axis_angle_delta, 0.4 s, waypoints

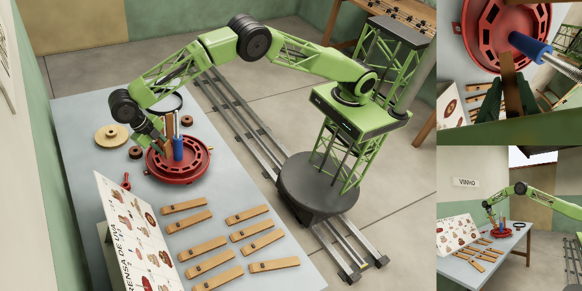R 1000 27 946, -48 18 -86, -82 -44 37, 29. Base. Camera 1268 845 1819, -37 -61 -70, -89 45 7

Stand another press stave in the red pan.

position: 2.8 -7.2 0.2; rotation: 0.65 -0.19 0.74 29.0; gripper: 1.5
